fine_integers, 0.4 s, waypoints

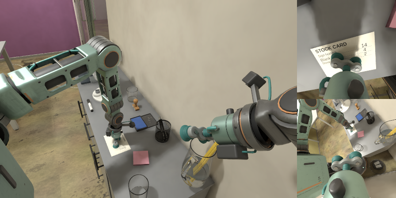R 486 -40 1277, -22 67 -71, 89 -15 -42, 40. L 431 402 801, -1 0 -100, -50 -86 0, 0. Camera 282 -209 1541, 39 71 -59, 89 -46 3
48637,-3989,127740,-19301,-13842,-2988,4000,43091,40178,80084,30329,-8184,-133,0

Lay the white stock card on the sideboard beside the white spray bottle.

48614,-4031,127744,-19297,-13841,-2992,4000,43106,40187,80122,30323,-8185,-169,4000
